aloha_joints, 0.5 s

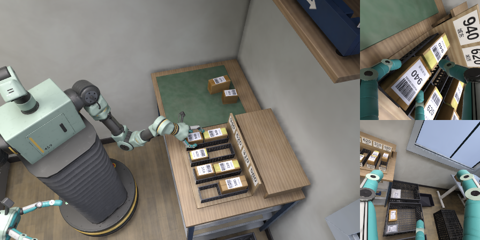R joints 73 56 -27 132 -128 88 -81, 484 -182 483, 73 58 -35, 61 -79 -5, 142, tips 0 -82 147, 71 41 147, -71 41 147. L joints 17 6 33 122 121 115 -25, 428 543 103, 39 62 -68, 35 58 73, 80, tips 0 48 146, 41 -24 147, -41 -25 147. Torso joints 384. Base. Camera 883 -15 1317, -40 39 -83, 70 71 -1
[0.304, 0.112, 0.576, 2.128, 2.108, 2.014, -0.437, 0.56, 0.000, 0.048, 0.146, 0.041, -0.024, 0.147, -0.041, -0.025, 0.147, 1.275, 0.978, -0.466, 2.303, -2.230, 1.534, -1.406, 1.00, 0.000, -0.082, 0.147, 0.071, 0.041, 0.147, -0.071, 0.041, 0.147, 0.384, 0.000, 0.000, 0.000]

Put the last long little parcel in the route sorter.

[0.389, 0.298, 0.683, 2.143, 2.082, 2.262, -0.680, 0.56, 0.000, 0.048, 0.147, 0.042, -0.024, 0.147, -0.042, -0.025, 0.147, 1.276, 0.978, -0.466, 2.304, -2.230, 1.534, -1.405, 1.00, 0.000, -0.082, 0.147, 0.071, 0.041, 0.147, -0.071, 0.041, 0.147, 0.384, 0.000, 0.000, 0.000]
